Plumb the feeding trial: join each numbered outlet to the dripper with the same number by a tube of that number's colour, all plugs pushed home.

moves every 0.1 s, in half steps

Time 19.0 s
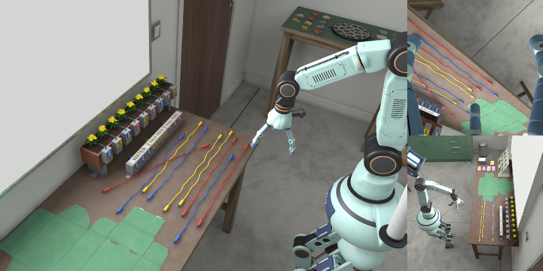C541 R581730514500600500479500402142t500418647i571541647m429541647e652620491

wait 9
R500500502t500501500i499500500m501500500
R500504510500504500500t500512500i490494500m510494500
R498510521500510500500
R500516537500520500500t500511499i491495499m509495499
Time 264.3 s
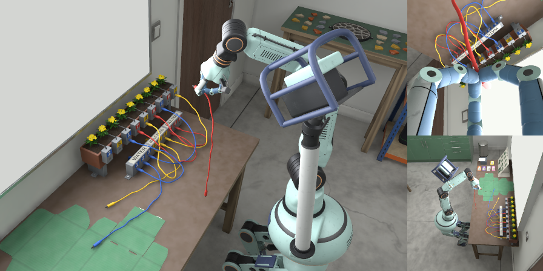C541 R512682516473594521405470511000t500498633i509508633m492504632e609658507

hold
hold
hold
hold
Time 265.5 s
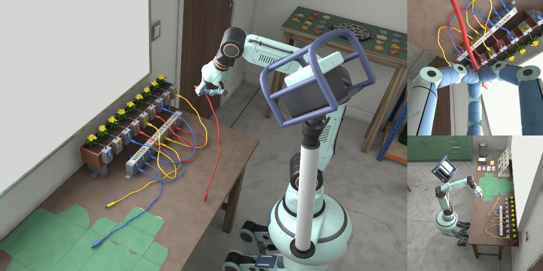C541 R513696537471593525407467515000t500498633i509507633m492504632e614658503

R512572602508506507500t500521479i474482471m525486473
R515574603508504507500t500523476i472481467m527485468
R515576603505504505500t500525473i470480462m528484464
R512578602505502505500
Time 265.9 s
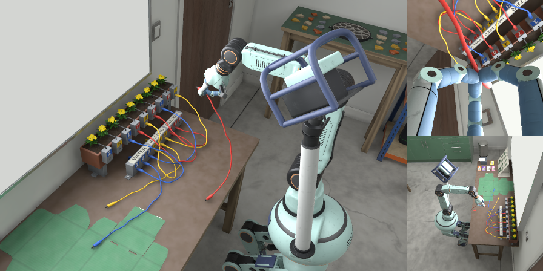C541 R516713560468590529409462517000t500499633i508507632m492504632e613657497

R508580601505500503500i470480463
R503582598504494501500t500524474
R499586597502490498500
R494592593499486494500
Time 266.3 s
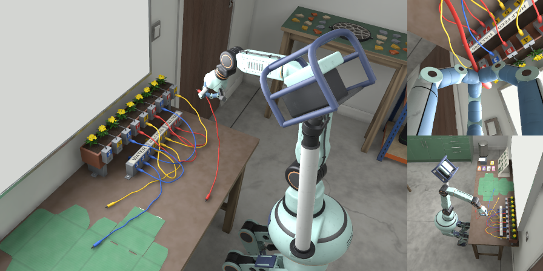C541 R517731581467590528408462512000t500499633i508507633m492504632e602658502

R489596589497480495500
R486600583496478493500
R482604576496478493500
R480612568496480493500
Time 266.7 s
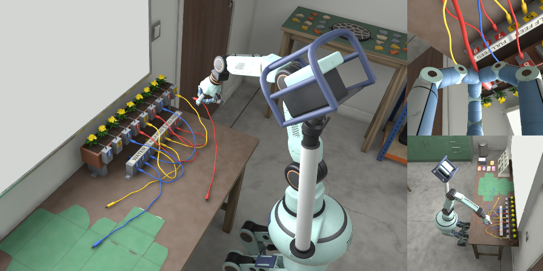C541 R514753598468593520405468498000t500499633i508507633m492504632e587664519

R480616560497480495500
R480618549497482495500
R479620542497484495500
R478612531497488497500
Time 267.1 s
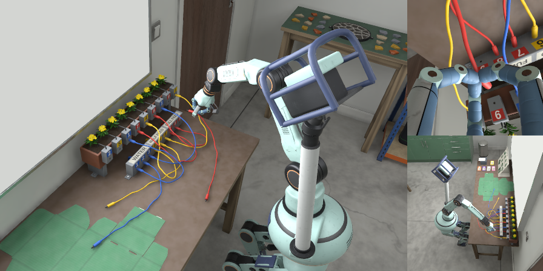C541 R510779609470595513405472487000t500499633i508507633m492504632e575676537

R479602525500490498500
R482584518500494498500
R485568514
R486552511500498500500
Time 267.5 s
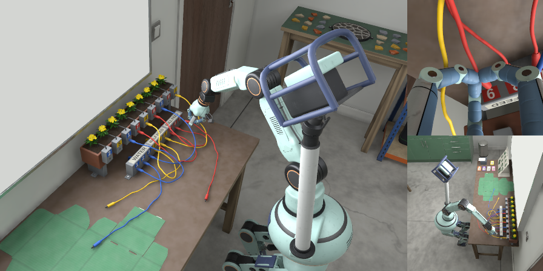C541 R507797613471595511405473484000t500499633i508507633m492504632e568686547

R489536507
R493522504
R495514503
R497506503
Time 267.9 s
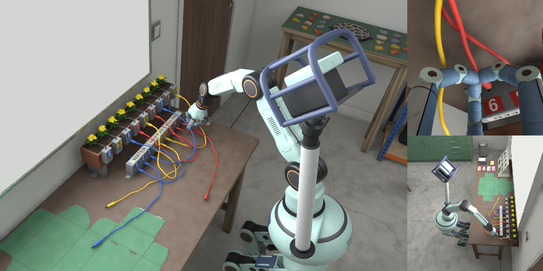C541 R505801614471595511405473483000t500499633i508507633m492504632e565690549

R500502500
hold
hold
hold
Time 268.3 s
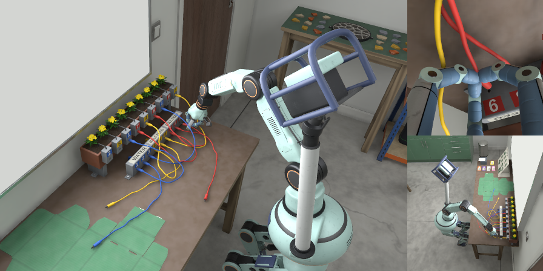C541 R505801614471595511405473483000t500499633i508507633m492504632e565690549

hold
R500502500500500502500
R498504502504504507500
R497504503505506513500
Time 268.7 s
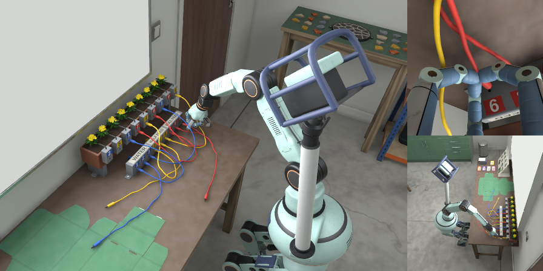C541 R505802614468594513406470485000t500499633i508507633m492504632e566690549

R497504503505506515500
R499504504505506511500
R497504505503504505500
R493502506
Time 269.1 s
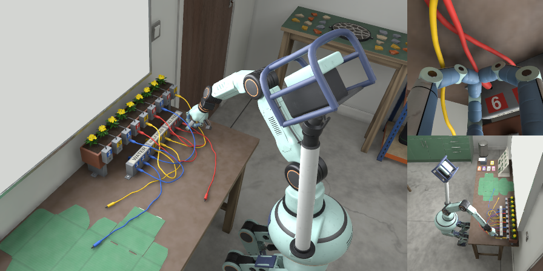C541 R504803615462591517408464487000t500499633i508507633m492504632e566689549

R491502506
R493504506
R493504504
R493502504
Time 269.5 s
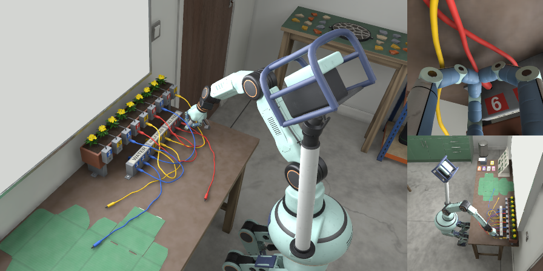C541 R502803616462591517408464487000t500499633i508507633m492504632e566691550

R491500504
R489498505
R487498507
R487498507
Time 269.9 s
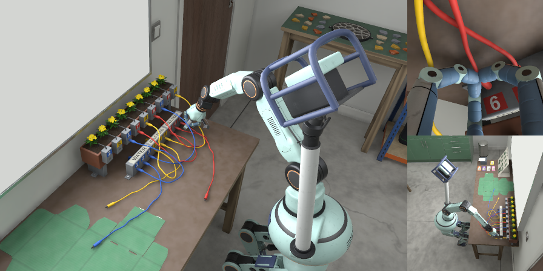C541 R501803616462591517408464487000t500498633i508507633m492503632e565692550

R485496507m529485465
R483496508
R482498510
R478498513
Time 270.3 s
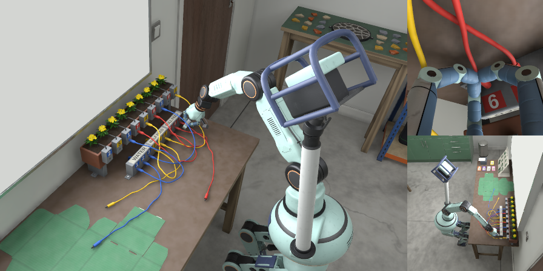C541 R500803617462591517408464487000t500498633i508506633m492503632e565692551

hold
hold
R495500503m528486465
R502500500500500500500t500516483i477486475m521489477
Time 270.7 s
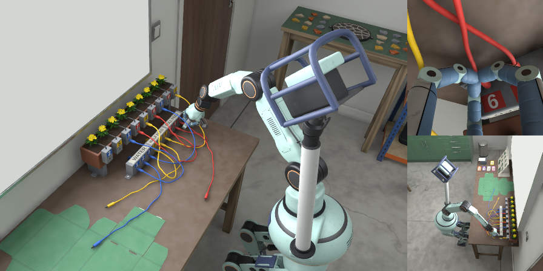C541 R500803617462591517408464487000t500498633i508506633m492503632e564692551

R504502499t500497495i494495492m505499493
R504500499t500483500i508503499m491507500
R505498497t500481501i509505500m489508501
R509496496t500481502i511506501
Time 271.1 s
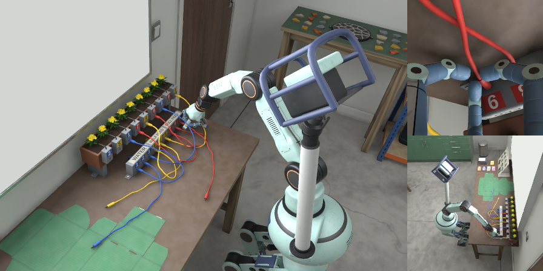C541 R501803616462591517408464487019t500481633i515509632m485508631e565692550

R514486491500498500500t500488500i507503501
R523476483500496500500i502501501
R531462466500486498500
R538450449499474496500
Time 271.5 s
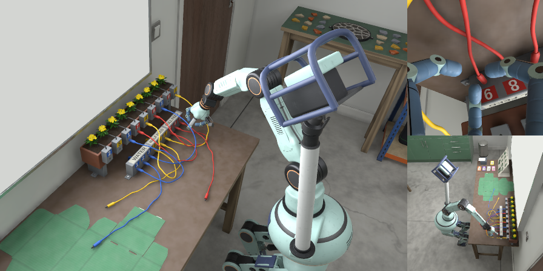C541 R506796611462591514409465480031t500473632i519511633m482510632e568686547

R541446427498462492500t500501501
R540448413498450490500t500505501
R536452404498442490500t500506500
R531458399498438490500
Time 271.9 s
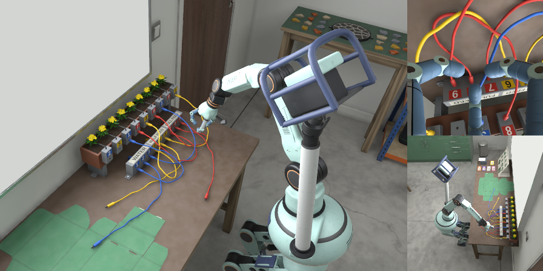C541 R515785591465594500421470447028t500477633i519511633m482510632e576675536

R528464393499436488500t500502500
R525470392501438487500
R523476390502438489500
R520482389502438489500
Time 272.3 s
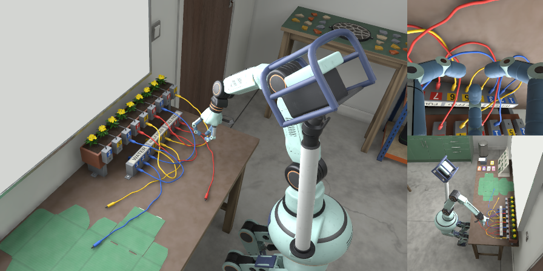C541 R520779567475596488451477416027t500478633i519511633m482510632e582667524

R520490387504436491500
R519498385504436491500
R518510385506436490500
R514522388507438492500
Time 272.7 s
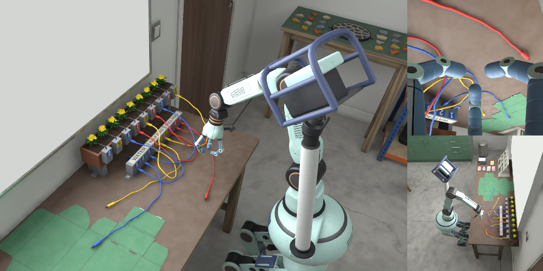C541 R525779542489598484495484401027t500478633i519511633m482510632e587663514

R511538393507444494500
R511552403505450497500
R508564418504462499500
R504572434502474500500
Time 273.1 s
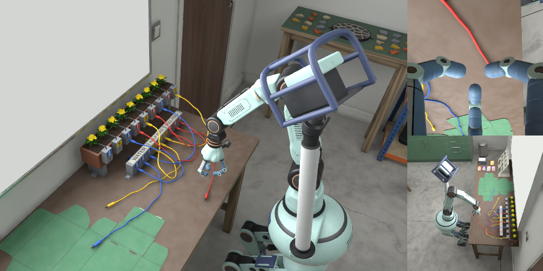C541 R527792522496599486527488405027t500478633i519511633m482510632e585663511

R502568454500486500500
R502556471
R501538485500500500500
R501522494
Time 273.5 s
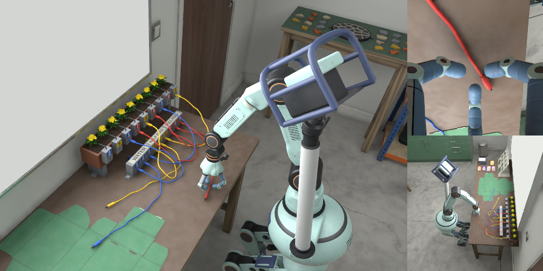C541 R527803517497599487531488406027t500478633i519511633m482510632e576667513

R500508498
hold
hold
R498500498
R495502495
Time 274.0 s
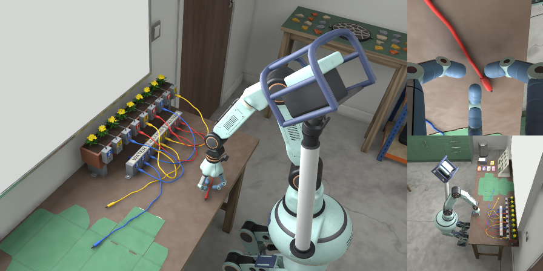C541 R527803516497599487531488406027t500478633i519511633m482510632e575668513

R494504491
R493504489
R494504491
R496502491
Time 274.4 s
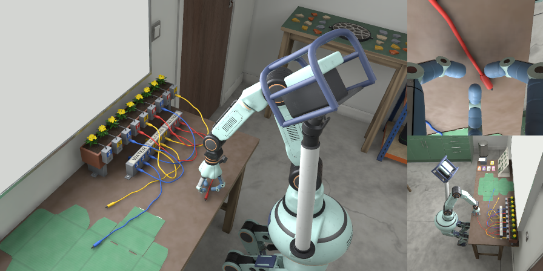C541 R526804514497599487531488406027t500478633i519511633m482510632e574668513

R496504491
R494506493
R495506495500502500500
R497508497
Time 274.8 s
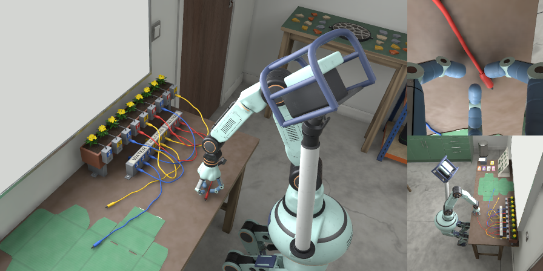C541 R525805513497599487531488406027t500478633i519511633m482510632e572669512

R500510498
R502510500
R500510500
R500508500
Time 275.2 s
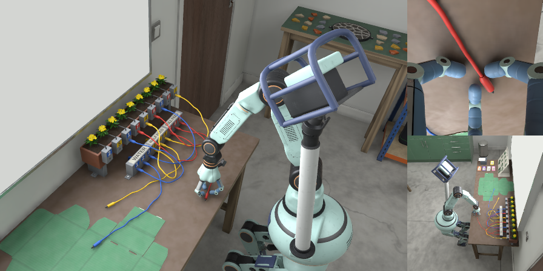C541 R525807512497599487530488405027t500479632i519511633m482510632e570670513

R500506500
hold
R500500500
hold
Rt500499502
hold
Rt500498502
hold
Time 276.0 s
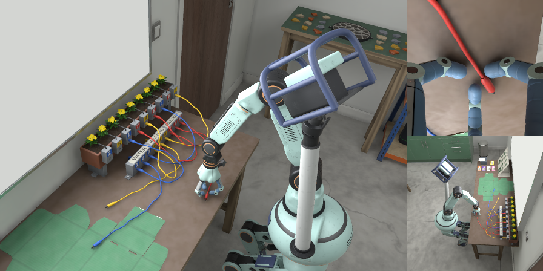C541 R525807513497599487530488405026t500480632i519511633m482510632e570670513

R502500498t500504501i495497500m504498501
Rm504498500
R502502498m504498500
Rt500504500i495497500m505497500
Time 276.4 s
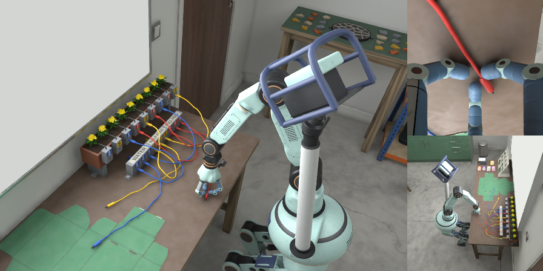C541 R525807512497599487530488405017t500484633i514508633m485508633e571670513

Rt500504500i495497500
Rt500504500i495497500m504497500
Rt500504500i495497500m505497500
Rt500504500i499499499m501500499
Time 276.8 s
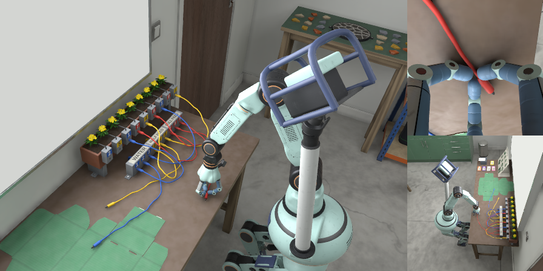C541 R525807512497599487530488405008t500489633i511506634m488505634e570670513

Rt500505500
Rt500505500
Rt500505500
Rt500506500
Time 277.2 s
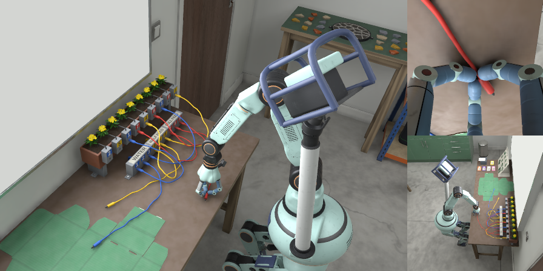C541 R525807512497599487530488405006t500493633i511507633m488506632e570670513

Rt500506499i499499499
Rt500504499
R500498500t500508493i488492491m511494493
R500496500t500513488i482488484m517490486
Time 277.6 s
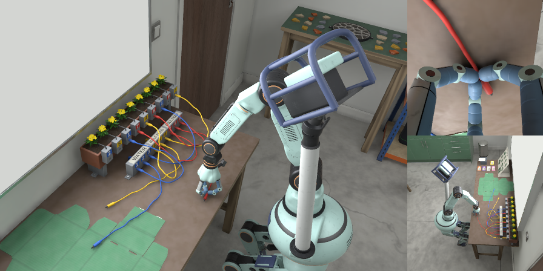C541 R525807512497599487530488405001t500497633i510508633m491505631e571670513

R500488500
R500478500m514492488
R500472500t500512490i483488486
R500470500
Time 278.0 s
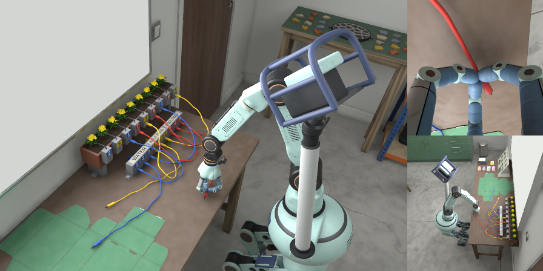C541 R525802512497599487530488405001t500497633i510508633m492505631e574668512

R500476500
R500488500
hold
hold
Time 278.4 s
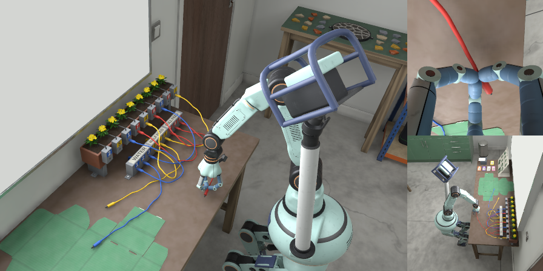C541 R525800512497599487530488405001t500497633i510508633m492505631e577666511

R492486500496500501500
R482466500492500502500
R468440503486502503500
R458416503480504504500
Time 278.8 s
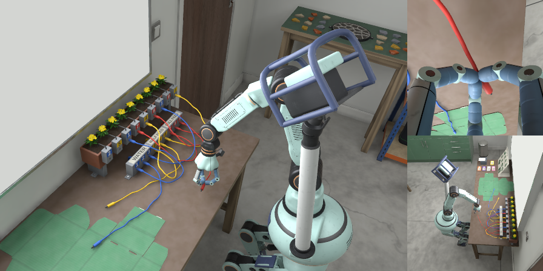C541 R520790512495598479529481406001t500497633i510508633m492505631e580665511

R450394505475506506500t500514488i481487483m516491486
R444376506473508508500t500516486i478485480m518489483
R448368507473514508500t500518483i476484476m521488479
R455362508477522509500t500520480i474482471m523487474
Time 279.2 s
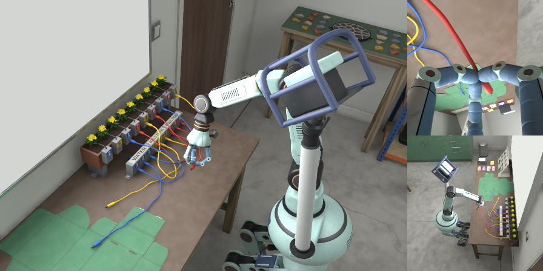C541 R508763513487592462523465409000t500497633i509508633m492504631e587663510

R463362508481532508500t500522477i472481467m526485470
R468360505483540508500t500524475i470480463m527484466
R469362497485544507500
R469364489487544507500
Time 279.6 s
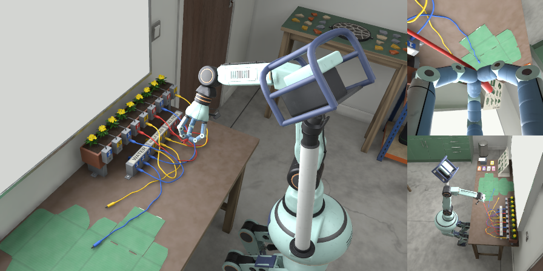C541 R500733516470586459498456410000t500494633i509505633m493501632e596660506

R465366473489548507500t500526474i470482462m527486465
R465372453491552506500t500529473i470484461m527488464
R466382438493554506500t500536466m524492468
R463416461497558505500t500533465i472491473m525492475
